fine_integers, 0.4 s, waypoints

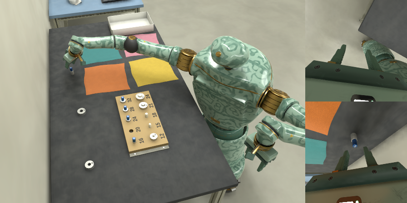R 483 -832 79, 8 -49 -87, 99 14 1, 42. L 460 300 153, -1 1 -100, -34 -94 -1, 57. Base. Camera 1147 353 1078, -53 -44 -72, -64 77 0
48318,-83192,7877,17746,20463,-4651,4189,45975,29962,15277,-30866,5436,196,5743,0,0,0

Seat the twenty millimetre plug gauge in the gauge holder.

48328,-83357,4867,17738,20493,-4669,4189,45983,29969,15266,-30868,5437,203,5743,14,13,3
